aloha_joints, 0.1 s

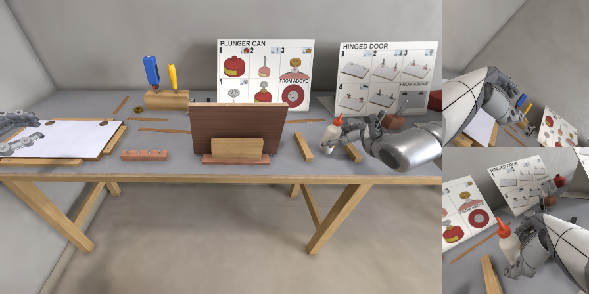R joints 28 57 -11 110 -141 63 -85, 689 -290 61, 52 57 -63, 74 -67 0, 71, tips 11 7 134, 25 94 136, 6 94 136, -11 96 131. L joints -35 53 28 128 13 5 120, 448 498 197, 71 -71 -2, -65 -64 -40, 38, tips 14 -24 134, 25 -78 135, 6 -78 135, -11 -78 131. Torso joints 566. Base. Camera 137 12 454, 75 10 -65, 13 -99 0
[-0.607, 0.926, 0.491, 2.227, 0.222, 0.092, 2.102, 0.36, 0.014, -0.024, 0.134, 0.025, -0.078, 0.135, 0.006, -0.078, 0.135, -0.011, -0.078, 0.131, 0.493, 1.003, -0.191, 1.921, -2.458, 1.104, -1.482, 0.68, 0.011, 0.007, 0.134, 0.025, 0.094, 0.136, 0.006, 0.094, 0.136, -0.011, 0.096, 0.131, 0.566, 0.000, 0.000, 0.000]

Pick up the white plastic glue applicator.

[-0.607, 0.927, 0.492, 2.227, 0.222, 0.092, 2.102, 0.36, 0.014, -0.024, 0.134, 0.025, -0.077, 0.136, 0.006, -0.078, 0.136, -0.011, -0.078, 0.131, 0.493, 1.003, -0.191, 1.920, -2.456, 1.103, -1.483, 0.63, 0.012, 0.012, 0.134, 0.025, 0.092, 0.135, 0.006, 0.089, 0.135, -0.011, 0.091, 0.131, 0.566, 0.000, 0.000, 0.000]
